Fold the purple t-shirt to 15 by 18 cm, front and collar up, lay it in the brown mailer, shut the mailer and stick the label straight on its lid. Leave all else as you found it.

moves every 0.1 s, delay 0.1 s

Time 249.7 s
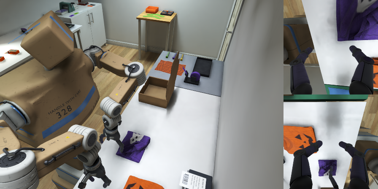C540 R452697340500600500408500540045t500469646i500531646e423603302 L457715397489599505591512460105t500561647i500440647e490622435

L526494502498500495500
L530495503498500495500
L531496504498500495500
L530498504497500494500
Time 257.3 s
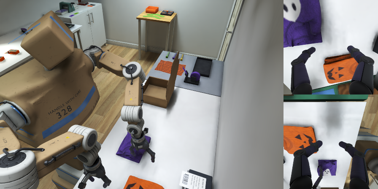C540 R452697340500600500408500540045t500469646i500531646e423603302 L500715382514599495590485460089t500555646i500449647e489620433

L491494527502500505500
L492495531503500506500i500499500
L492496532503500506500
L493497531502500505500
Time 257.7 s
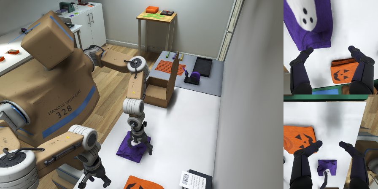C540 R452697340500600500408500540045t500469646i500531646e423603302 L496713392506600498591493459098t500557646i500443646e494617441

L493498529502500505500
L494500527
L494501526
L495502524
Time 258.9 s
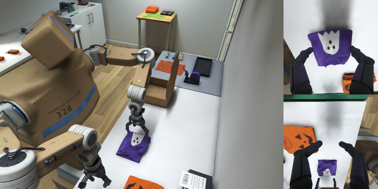C540 R452697340500600500408500540045t500469646i500531646e423603302 L492715419500600500591500459098t500558646i500443646e503618463

hold
L500498497t500488500i500512500
L501498493
L501498490t500490500i500512500
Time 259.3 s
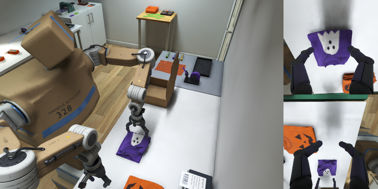C540 R452697340500600500408500540045t500469646i500531646e423603302 L492715418500600500591500459087t500551646i500448647e503618463

L501499489t500495500i500512500
L501499489i500512500
L502499489t500496500i500512500
L502498488t500494500i500512500
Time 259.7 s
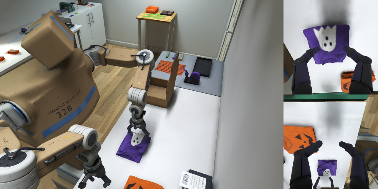C540 R452697340500600500408500540045t500469646i500531646e423603302 L493715413500600501591500459065t500544646i500462647e502618459

L502498488t500489500i500510500
L502498487t500488500i500505500
L502499488t500488500i500504500
L502499488t500497499i500507499
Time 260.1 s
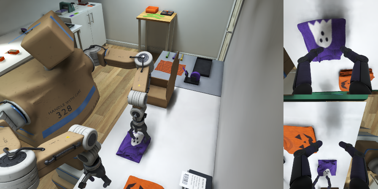C540 R452697340500600500408500540045t500469646i500531646e423603302 L494715408500600501591500459043t500532646i500472647e500619454

L502499488t500491497i500518495
L502499487t500496499i500505499
L502499488499499500500t500490498i500509497
L502499488t500502502i500490503
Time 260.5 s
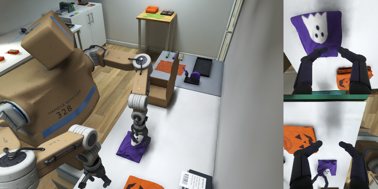C540 R452697340500600500408500540045t500469646i500531646e423603302 L496715402500600501591500459024t500524644i500483644e499619449

L502500488
L503503489
L503506489
L502508492i500499500
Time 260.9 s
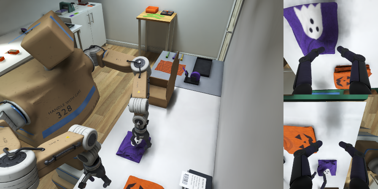C540 R452697340500600500408500540045t500469646i500531646e423603302 L497717397500600500592500460034t500526646i500475647e496620445

L501508494
L500507497
L499506500
L499507501
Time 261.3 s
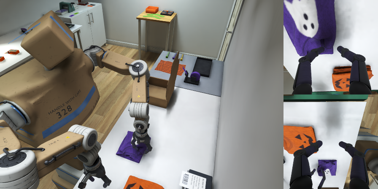C540 R452697340500600500408500540045t500469646i500531646e423603302 L498720394500600500592500460035t500526646i500475647e494623441

L500507501
L499506501
L499505502
L499505502
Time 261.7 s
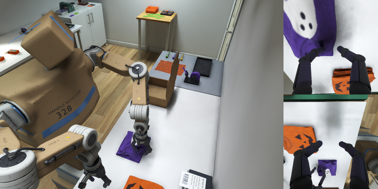C540 R452697340500600500408500540045t500469646i500531646e423603302 L498724394500600500592500460035t500526646i500475647e494626441

L499505501
L499505501
L499504501
L499502501
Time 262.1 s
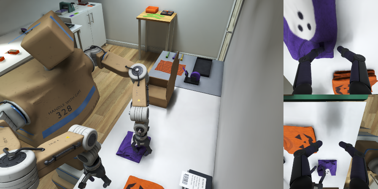C540 R452697340500600500408500540045t500469646i500531646e423603302 L498726394500600500592500460035t500526646i500475647e494627441

hold
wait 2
Lt500494500i500505500
hold
Lt500494500i500505500
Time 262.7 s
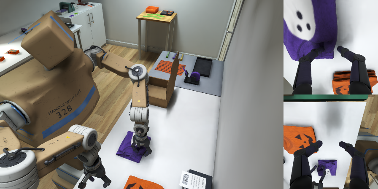C540 R452697340500600500408500540045t500469646i500531646e423603302 L498727394500600500592500460033t500525646i500475647e494628440

Lt500494500i500505500
Lt500494500i500505500
Lt500494500i500505500
Lt500494500i500505500
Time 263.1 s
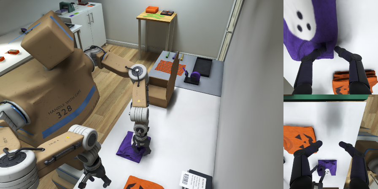C540 R452697340500600500408500540045t500469646i500531646e423603302 L498727394500600500592500460018t500517646i500482647e494628440

Lt500494500i500505500
Lt500494500i500506500
Lt500494500i500506500
Lt500494500i500506500
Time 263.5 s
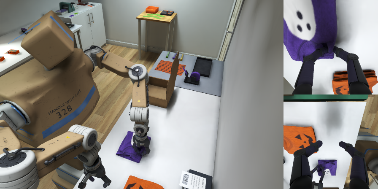C540 R452697340500600500408500540045t500469646i500531646e423603302 L498727394500600500592500460006t500509646i500487647e494628440

Lt500494499i500506499
Lt500494499i500508499
Lt500496498i500505498
Lt500488494i500518492
Lt500479488i500531483
Lt500473484i500538476
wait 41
L499496501
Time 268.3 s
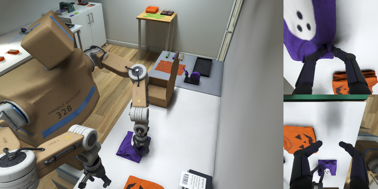C540 R452697340500600500408500540045t500469646i500531646e423603302 L498727394500600500592500460000t500506647i500489648e494628440

L499494500
L498493498
L497494497
L497495497
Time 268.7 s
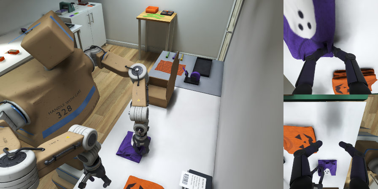C540 R452697340500600500408500540045t500469646i500531646e423603302 L497725394500600500592500460000t500506647i500489648e494627440

L498496497
L497497495
L496498494
L496498494
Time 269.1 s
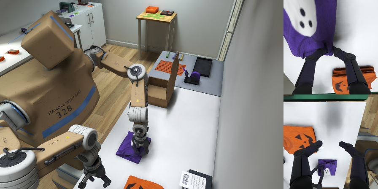C540 R452697340500600500408500540045t500469646i500531646e423603302 L496724391500600500592500460000t500506647i500489648e492627438

L497499495
L497500495
L497501496
L497501497
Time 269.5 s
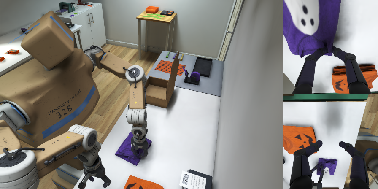C540 R452697340500600500408500540045t500469646i500531646e423603302 L495724389500600500592500460000t500506647i500489648e490627436

L497501498
hold
L499500501
hold
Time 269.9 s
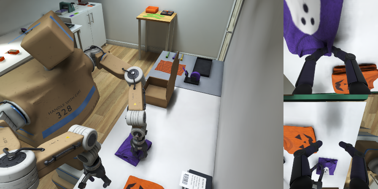C540 R452697340500600500408500540045t500469646i500531646e423603302 L495725387500600500592500460000t500506647i500489648e489628434

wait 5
Lt500482489i500529483
Lt500502496i500507494
Lt500518499i500487499
Lt500521500i500481500
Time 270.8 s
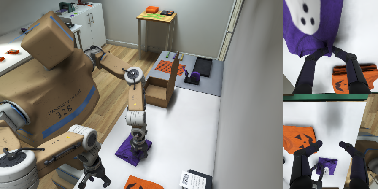C540 R452697340500600500408500540045t500469646i500531646e423603302 L495725387500600500592500460001t500508645i500490646e489628434

Lt500521501i500479501
Lt500509500i500489500
Li500497500
Lt500499500
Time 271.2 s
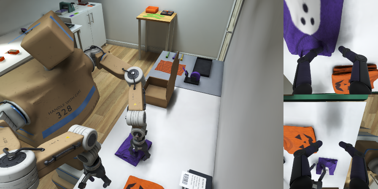C540 R452697340500600500408500540045t500469646i500531646e423603302 L495725387500600500592500460041t500529646i500471647e489628434

hold
L499499501500501499500
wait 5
L499498502
L499496502
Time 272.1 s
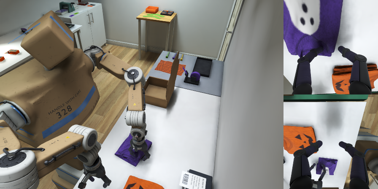C540 R452697340500600500408500540045t500469646i500531646e423603302 L495726387501600500591499459040t500529646i500472647e489628434

L500494502
L500491502
L499489503e501490499
L499485505e503487502
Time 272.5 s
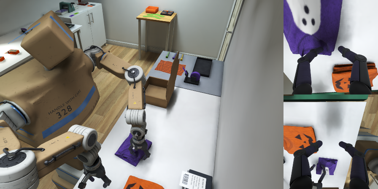C540 R452697340500600500408500540045t500469646i500531646e423603302 L495723388501600500591499459040t500529646i500472647e490627435

L498482508
L497481510
L497482512
L497485513
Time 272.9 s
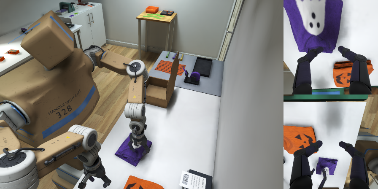C540 R452697340500600500408500540045t500469646i500531646e423603302 L494716390501600500591499459040t500529646i500472647e492621438

L497487514
L496490516
L496491517
L496491520
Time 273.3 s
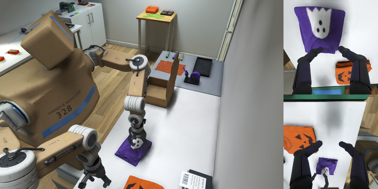C540 R452697340500600500408500540045t500469646i500531646e423603302 L493712396501600500591499459040t500529646i500472647e495617443

L495492521
L495493521
L495494520
L496496520
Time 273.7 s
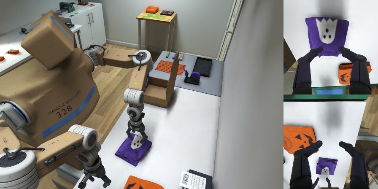C540 R452697340500600500408500540045t500469646i500531646e423603302 L491709404501600500591499459040t500529646i500472647e499615451

L496497520
L496497519
L496497518
L497498512
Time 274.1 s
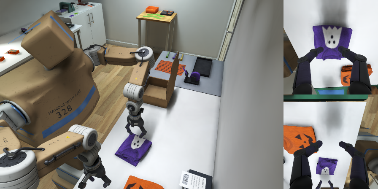C540 R452697340500600500408500540045t500469646i500531646e423603302 L490708412501600500591499459040t500529646i500472647e501614458

hold
hold
R499499500
Lt500504500i500497500
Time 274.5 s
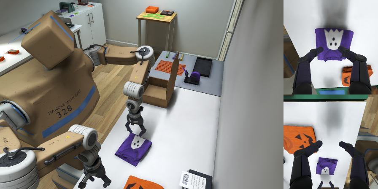C540 R452697340500600500408500540045t500469646i500531646e423603302 L490708414501600500591499459040t500529646i500472647e502614460

L498501499501501500500t500516500i500485500
L498504496500502500500t500522500i500478500
L499506494500502500500
L499507493500503500500
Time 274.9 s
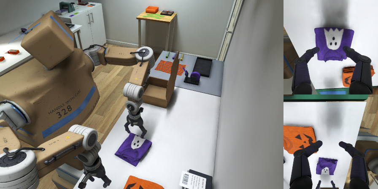C540 R452697340500600500408500540045t500469646i500531646e423603302 L489709413500600500591500458073t500546646i500456647e501614458

L499507492500504500500
L498508491500504500500
L498510492500504500500
L498510494500504500500
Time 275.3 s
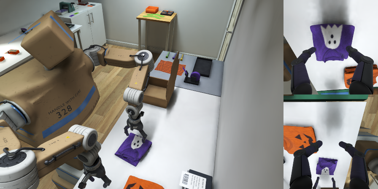C540 R452697340500600500408500540045t500469646i500531646e423603302 L489713409500600501588500453084t500551646i500450647e500617455

L499510497500504500500
L499511499
L500511500499501500500
L500510501
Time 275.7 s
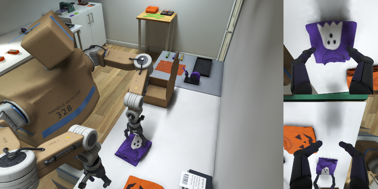C540 R452697340500600500408500540045t500469646i500531646e423603302 L489718408500600501586501449085t500551646i500450647e500620452

L499510502
L499510501
L499509501
L499509501
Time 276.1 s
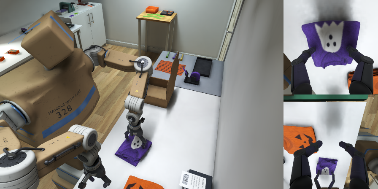C540 R452697340500600500408500540045t500469646i500531646e423603302 L489723408500600501586501449085t500551646i500450647e499624452

L499507501
L499506501
hold
hold
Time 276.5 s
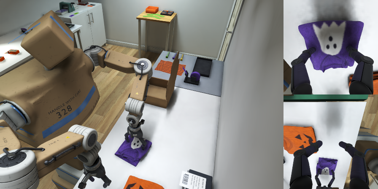C540 R452697340500600500408500540045t500469646i500531646e423603302 L489726408500600501586501449085t500551646i500450647e499626451

L499499500
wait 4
L500500501
hold
L499500501
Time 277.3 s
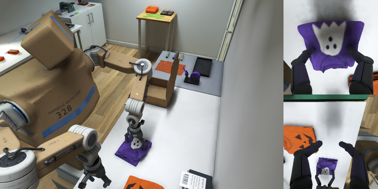C540 R452697340500600500408500540045t500469646i500531646e423603302 L489727408500600501586500449085t500551646i500450647e499627451

L499500501
hold
L499500501
hold
hold
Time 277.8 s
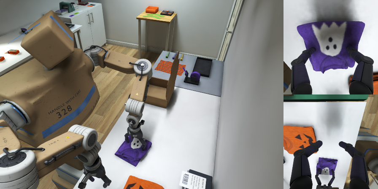C540 R452697340500600500408500540045t500469646i500531646e423603302 L489727408500600500586500449085t500551646i500450647e499627451

hold
L499500501
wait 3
Lt500499500
L500500501
hold
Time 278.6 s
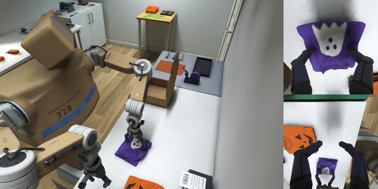C540 R452697340500600500408500540045t500469646i500531646e423603302 L489728408500600500586500449084t500551646i500450647e499627451

hold
Lt500501500
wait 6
L499500500
hold
L499500501
L499500501
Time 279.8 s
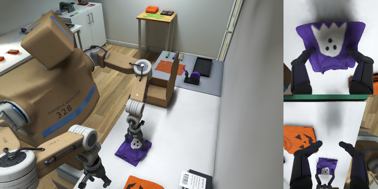C540 R452697340500600500408500540045t500469646i500531646e423603302 L489728408500600500586500449084t500551646i500450647e499628451

hold
L498500502500499500500t500501501
L497500504500497500500
L496500505500494500500
L496500507500492500500
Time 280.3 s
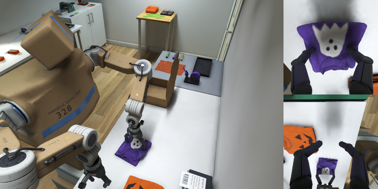C540 R452697340500600500408500540045t500469646i500531646e423603302 L489728409500600500587500451086t500552647i500450647e499628451

L495500508500491500500t500499500
L494500509500491501500
L494500510500490501500
L494499510500490500500t500498500
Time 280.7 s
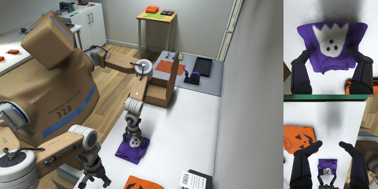C540 R452697340500600500408500540045t500469646i500531646e423603302 L487728411500600500593500463086t500552647i500450647e500629454

L494500511500489500500
L493500511500489500500t500498499
L493500511501488500500i500499500
L493500511501488501500
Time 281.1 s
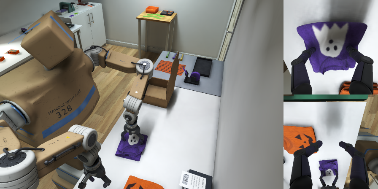C540 R452697340500600500408500540045t500469646i500531646e423603302 L484728415500600500597500478084t500551646i500450647e501630457

L493500511500488501500
L493500511500488500500
L493500511500488500500
L493499511500488500500
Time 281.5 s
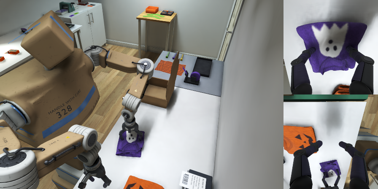C540 R452697340500600500408500540045t500469646i500531646e423603302 L482729419500600500600500495084t500551645i500449647e502632460

L493500512500488500500t500500501
L493500511500489500500
L493500510501489501500
L494500510501489501500
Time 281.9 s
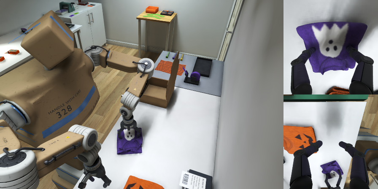C540 R452697340500600500408500540045t500469646i500531646e423603302 L479729423500600500599500511085t500551646i500449647e502633463

L494500509500490500500
L494500509500491500500
L495500508500492500500
L495500507500493500500
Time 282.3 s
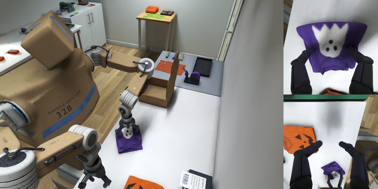C540 R452697340500600500408500540045t500469646i500531646e423603302 L477729427500600500597500525085t500551646i500449647e503634465

L496500506500494501500
hold
hold
hold
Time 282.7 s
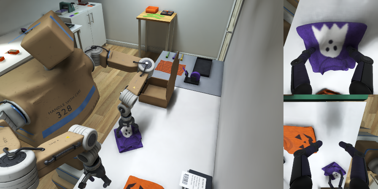C540 R452697340500600500408500540045t500469646i500531646e423603302 L477729428500600500595500531085t500551646i500449647e503635467

L498500501500500500500i500500499
hold
Lt500499500i500501500
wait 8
Li500500501
hold
hold
hold
hold
hold
hold
hold
Li500500499
Lt500500499
hold
hold
Lt500499500
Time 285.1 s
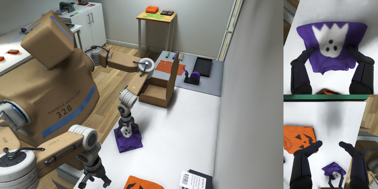C540 R452697340500600500408500540045t500469646i500531646e423603302 L476729428500600500595500531085t500551646i500450646e503635467

Lt500499501
hold
hold
Li500500501
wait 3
L499500501500499500500
L498500503500497500500t500499501
L496500506500495500500
L495500508500493500500
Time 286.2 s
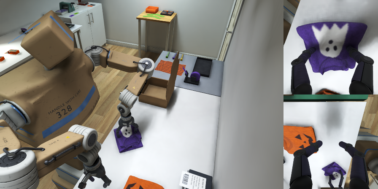C540 R452697340500600500408500540045t500469646i500531646e423603302 L476729429500600500594500533085t500551646i500449647e503635467

L494500508500491500500
L494500509500491501500
L494500509500491501500t500499500
L493500510500490500500
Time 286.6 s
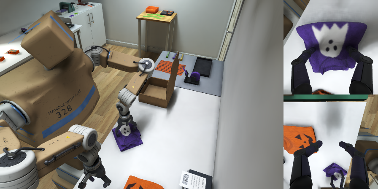C540 R452697340500600500408500540045t500469646i500531646e423603302 L474729432500600500590500544085t500551647i500450647e503636469

L493500510500489500500i500500499
L492500511500489500500
L492500511500488500500t500500499
L492500511500488501500
